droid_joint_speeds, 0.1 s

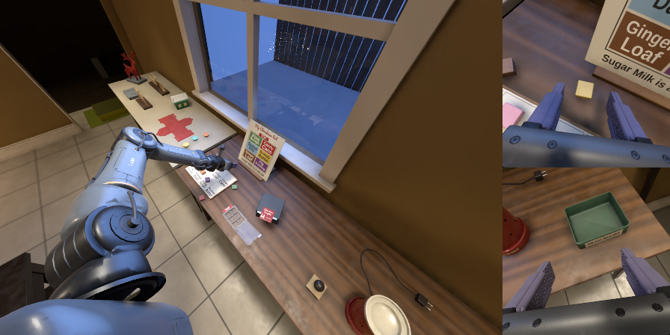R joints -31 93 -31 128 21 -36 -99, 371 -400 137, 71 -1 -71, -1 -100 0, 94. L joints 29 81 -80 75 3 -15 -70, 439 713 60, 62 34 -71, 49 -87 0, 60. Torso joints 494. Base. Head 59 51. Camera 199 66 842, 33 55 -77, 86 -51 0

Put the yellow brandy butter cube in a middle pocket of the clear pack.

[0.00, -0.01, 0.00, 0.00, 0.01, 0.00, -0.01, 0.00, 0.06, -0.36, 0.01, -0.64, -0.01, 0.38, -0.17, 0.47, 0.000, 0.000, 0.000, 0.00, 0.00, 0.00]
